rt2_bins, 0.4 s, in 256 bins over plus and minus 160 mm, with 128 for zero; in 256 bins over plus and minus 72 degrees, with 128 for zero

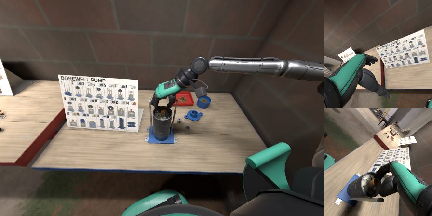R 429 -158 968, 7 1 -100, 27 96 3, 17, tips 14 30 124, 24 62 125, 7 63 125, -10 41 57, -22 41 52. L 425 246 1211, 0 0 -100, -100 0 0, 96, tips 15 12 123, 21 -106 124, 4 -106 125, -13 -107 122, -28 -104 102. Base. Head -20 40. Camera 127 -30 1310, 64 -26 -72, -34 -94 4

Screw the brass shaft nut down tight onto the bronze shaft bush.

0 127 128 128 127 128 68 250 129 129 127 128 128 128 128 128 128 128 129 127 128 129 127 128 128 128 128 128 128 0 128 128 128 128 128 128 128 128 128 128 128 128 128 128 128 128 128 128 128 128
